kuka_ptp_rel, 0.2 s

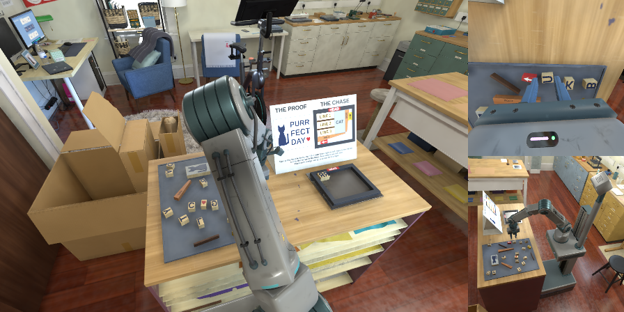R joints -19 38 -42 112 36 44 40, 515 -106 77, -1 -1 -100, -99 -12 1, 33. Torso joints 561. Base. Camera 4 127 719, 72 -21 -67, -29 -96 0

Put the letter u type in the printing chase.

PTP_REL {A1 -0.70, A2 -0.09, A3 0.64, A4 0.57, A5 0.44, A6 -0.67, A7 0.43}
